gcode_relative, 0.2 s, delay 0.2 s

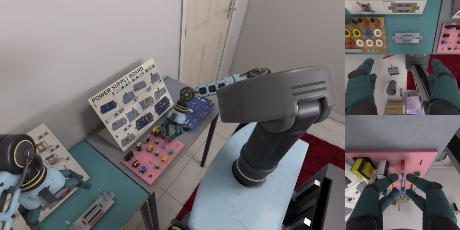R 414 -191 69, -1 60 -80, -100 -1 0, 14, tips 19 -15 132, 19 15 131, -19 15 131, -19 -15 131. L 383 281 319, 0 0 -100, 0 -100 0, 112, tips 19 66 131, 19 -66 131, -19 -66 131, -19 66 131. Base. Camera 70 247 814, 41 -55 -73, -79 -61 2

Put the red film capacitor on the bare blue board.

T1 G91 G1 X0.1 Y-0.7 Z-9.0 A0.0 B0.0 C0.0 S14.4
